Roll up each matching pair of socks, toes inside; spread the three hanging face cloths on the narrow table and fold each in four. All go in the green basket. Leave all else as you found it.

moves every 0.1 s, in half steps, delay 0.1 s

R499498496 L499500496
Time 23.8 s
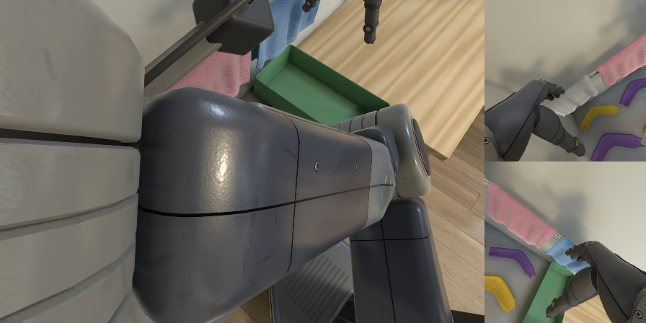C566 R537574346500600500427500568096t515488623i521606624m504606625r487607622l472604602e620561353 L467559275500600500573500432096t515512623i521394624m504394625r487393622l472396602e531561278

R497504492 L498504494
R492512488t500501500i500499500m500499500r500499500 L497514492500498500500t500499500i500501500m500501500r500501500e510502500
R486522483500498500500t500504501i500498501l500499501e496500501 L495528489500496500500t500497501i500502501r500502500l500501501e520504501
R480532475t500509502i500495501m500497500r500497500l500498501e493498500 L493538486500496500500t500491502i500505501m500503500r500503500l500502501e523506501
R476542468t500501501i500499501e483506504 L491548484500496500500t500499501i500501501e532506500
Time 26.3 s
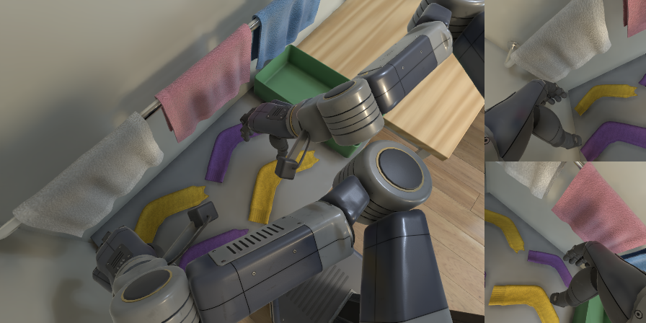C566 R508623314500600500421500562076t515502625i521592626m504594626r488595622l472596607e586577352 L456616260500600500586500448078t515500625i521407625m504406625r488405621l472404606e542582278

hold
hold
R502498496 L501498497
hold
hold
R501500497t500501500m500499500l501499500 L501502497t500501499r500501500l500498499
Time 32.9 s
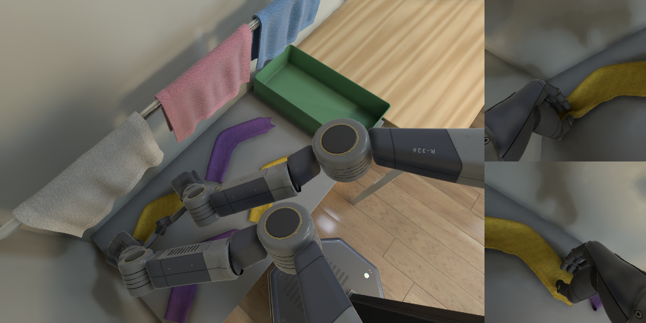C566 R454687305500600500440500580026t515527624i521568625m504569625r488569622l472571609e542605301 L422687270500600501588500452012t517463621i521437624m504433624r487436621l472433609e516611265

Rt501513497i500493499m500498499 Lt499505502i500498501
Rt501514496i500492498m500497499 Lt500502501i500500501m500501501r500502500l500502500
Rt501511497i500494498m500496499r500499500l500498500 Li500501500r500502500
Rt500503500i500498500m500498500r500498500 Lt500498500m500502501l500502500
Rt499489504i500504502m500500501r499500500l500499500 Lt500493498i500505499m500504499r500502500l501502500
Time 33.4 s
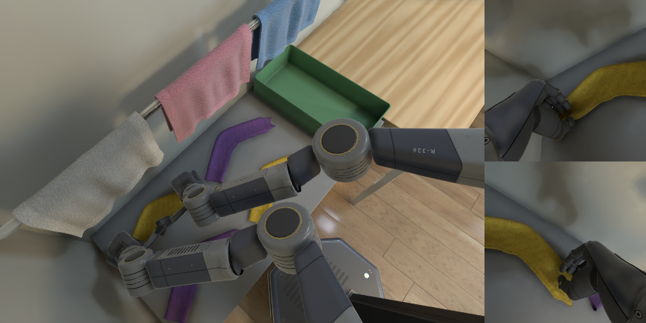C566 R454687305500600500440500580004t516543620i521559623m504565624r488563622l472565609e542605301 L422687270500600501588500452014t516465623i521437625m504435625r487439621l472437609e516611265

Rm500498501 Lt500491497i500506498
Rt499495502i500503501m500501501r500498500l500498500 Lt500494498i500504499m500503499r500502500l500502500
Rt500507498i500497499m500499500l500497500 Lt500496499i500502499
Rt501515495i500493498m500498499r500497500 Lt501495498i500503499m500502499
Rt501514495i500493498m500497499 Lt501494498i500504499m500502499r500501500l500501500
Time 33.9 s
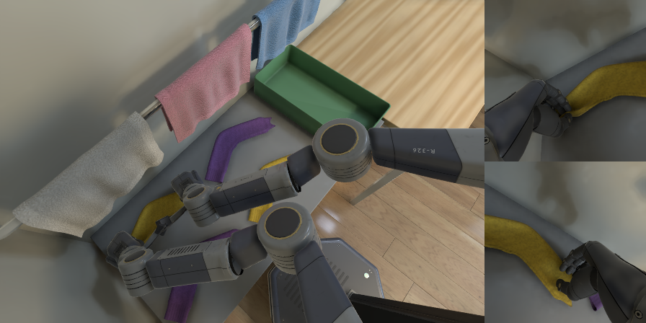C566 R454687305500600500440500580011t515537623i521561624m504565625r488561622l472563609e542605301 L422687270500600501588500452002t516458621i521442623m504439624r488442621l472440609e516611265

Rt501509497m500497499r500499500
Rr500499500l500499500
Rt499489505i500501502m500498501r500499500 Lt500494498i500504499m500502500r500501500l500501500
Rt499488505
Rm500498502 Li500505499r500501500
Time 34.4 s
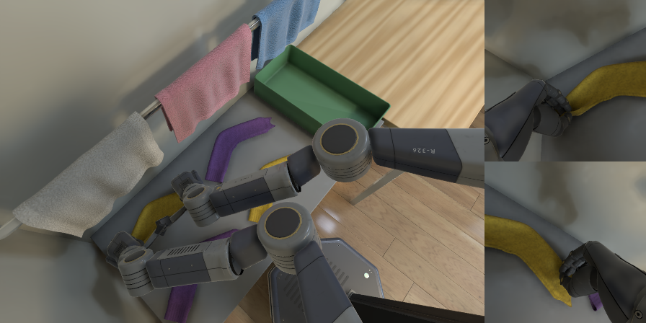C566 R454687305500600500440500580006t515539623i521558625m504561625r487560622l472561609e542605301 L422687270500600501588500452000t516456621i521442624m504442624r488443621l472441609e516611265

Rt500501500m499500500r500496500l500496500 Lr500501500l500501500
Rt501510497i500496498m500498499 Lt501494498m500502500r500501500
Rt502517494i500492497m500497498r500496500l501496500 Li499506498r500501500l501501500
Rt501515495m500496499 Lt501493498r500501500l501501500
Rt501510496 Lr500501500l500501500
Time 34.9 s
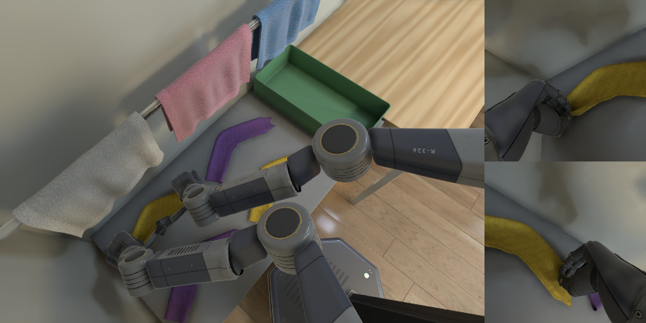C566 R454687305500600500440500580000t516545621i521555624m504559624r487555622l472557609e542605301 L422687270500600501588500452000t516456621i521443624m504443624r488444621l472442609e516611265

Rt501507497 Lm500502499r500501500l500501500
Rt500495503i500498501m500498501r500495500l500495500 Lt501492497i500507498r500501500l500501500
Rm500498501
Rt500497503i500497501m500497501r500495500l500495500
Rt500502501i499495500m500496500r500495500l500496500 Lr500501500l500501500
